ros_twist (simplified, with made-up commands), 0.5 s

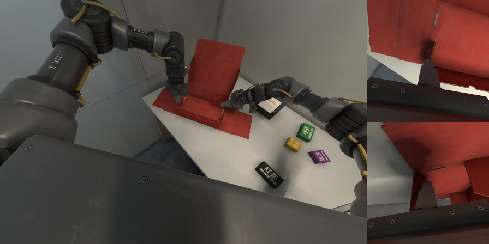R 616 -104 34, 13 65 -75, -99 17 -3, 0. L 544 148 87, 5 0 -100, -15 -99 0, 0. Base. Camera 112 15 604, 50 12 -86, 23 -97 0

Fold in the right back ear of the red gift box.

right_twist: {linear: {x: -0.057, y: -0.059, z: 0.000}, angular: {x: -0.34, y: -0.29, z: -0.04}}
right_gripper: {position: 0.000}
left_twist: {linear: {x: 0.000, y: 0.000, z: 0.000}, angular: {x: 0.00, y: 0.00, z: 0.00}}
left_gripper: {position: 0.000}
cmd_vel: {linear: {x: 0.000, y: 0.000}, angular: {z: 0.000}}
